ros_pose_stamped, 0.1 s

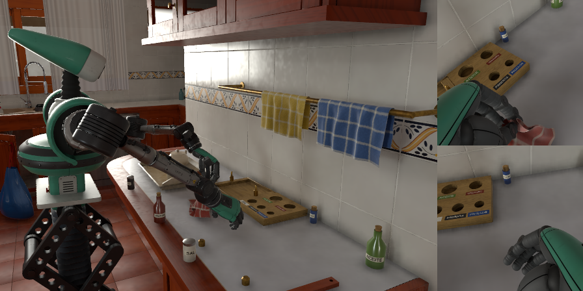R 414 -339 93, 12 64 -76, 91 -37 -17, 37, tips 15 21 125, 21 72 125, 4 73 125, -12 73 122, -28 76 109. L 453 -130 133, -21 -27 -94, -91 41 8, 0, tips 16 -52 120, 26 -59 127, 3 -52 124, -13 -49 122, -28 -51 109. Base. Camera -86 -1313 591, 43 87 -23, 90 -45 -1
right_pose: {position: {x: 0.4139, y: -0.3392, z: 0.0930}, orientation: {x: -0.794, y: -0.500, z: -0.234, w: 0.254}}
right_gripper: {position: 0.0366}
right_thumb: {thumb_x: 0.0153, thumb_y: 0.0207, thumb_z: 0.1246}
right_index: {index_x: 0.0208, index_y: 0.0721, index_z: 0.1254}
right_middle: {middle_x: 0.0042, middle_y: 0.0727, middle_z: 0.1251}
right_ring: {ring_x: -0.0121, ring_y: 0.0732, ring_z: 0.1215}
right_little: {little_x: -0.0279, little_y: 0.0755, little_z: 0.1089}
left_pose: {position: {x: 0.4531, y: -0.1304, z: 0.1333}, orientation: {x: 0.540, y: -0.824, z: 0.057, w: 0.163}}
left_gripper: {position: 0.0000}
left_thumb: {thumb_x: 0.0165, thumb_y: -0.0523, thumb_z: 0.1196}
left_index: {index_x: 0.0256, index_y: -0.0588, index_z: 0.1266}
left_middle: {middle_x: 0.0032, middle_y: -0.0517, middle_z: 0.1240}
left_ring: {ring_x: -0.0126, ring_y: -0.0491, ring_z: 0.1217}
left_little: {little_x: -0.0280, little_y: -0.0512, little_z: 0.1093}
base: {forward: 0.0000, left: 0.0000, turn_left: 0.000}

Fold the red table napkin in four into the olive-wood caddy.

right_pose: {position: {x: 0.4141, y: -0.3397, z: 0.0930}, orientation: {x: -0.795, y: -0.500, z: -0.234, w: 0.254}}
right_gripper: {position: 0.0368}
right_thumb: {thumb_x: 0.0152, thumb_y: 0.0207, thumb_z: 0.1246}
right_index: {index_x: 0.0209, index_y: 0.0729, index_z: 0.1255}
right_middle: {middle_x: 0.0042, middle_y: 0.0731, middle_z: 0.1252}
right_ring: {ring_x: -0.0121, ring_y: 0.0731, ring_z: 0.1215}
right_little: {little_x: -0.0278, little_y: 0.0762, little_z: 0.1089}
left_pose: {position: {x: 0.4502, y: -0.1274, z: 0.1357}, orientation: {x: 0.535, y: -0.826, z: 0.058, w: 0.169}}
left_thumb: {thumb_x: 0.0205, thumb_y: -0.0750, thumb_z: 0.1056}
left_index: {index_x: 0.0191, index_y: -0.0348, index_z: 0.1160}
left_middle: {middle_x: 0.0044, middle_y: -0.0443, middle_z: 0.1203}
left_ring: {ring_x: -0.0126, ring_y: -0.0495, ring_z: 0.1216}
left_little: {little_x: -0.0279, little_y: -0.0512, little_z: 0.1093}
base: {forward: -0.0001, left: 0.0000, turn_left: 0.000}
